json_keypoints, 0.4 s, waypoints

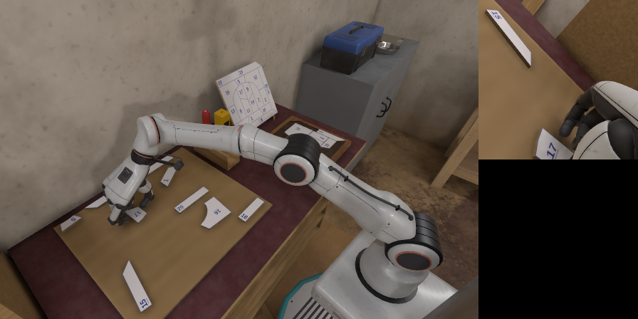R 700 454 18, 13 1 -99, -18 98 -1, 26, tips 23 33 155, 24 100 157, 9 62 106, -14 57 94, -31 56 85. Base. Camera 80 575 744, 54 -50 -67, -68 -74 1
{"arm": {"points": [684.0, 452.4, 136.8, 703.8, 431.3, 18.1, 695.3, 476.9, 17.6], "thumb": [23.3, 33.2, 154.6], "index": [23.6, 99.6, 156.9], "middle": [9.1, 62.1, 105.7], "ring": [-14.1, 56.9, 94.0], "little": [-30.5, 55.6, 84.6]}, "base": [0.0, 0.0, 0.000]}

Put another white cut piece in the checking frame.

{"arm": {"points": [683.8, 452.0, 132.4, 703.8, 431.1, 13.6, 695.3, 476.4, 13.2], "thumb": [23.2, 32.9, 154.9], "index": [23.6, 99.6, 156.8], "middle": [9.1, 62.2, 105.0], "ring": [-14.2, 57.0, 93.3], "little": [-29.6, 55.8, 84.1]}}
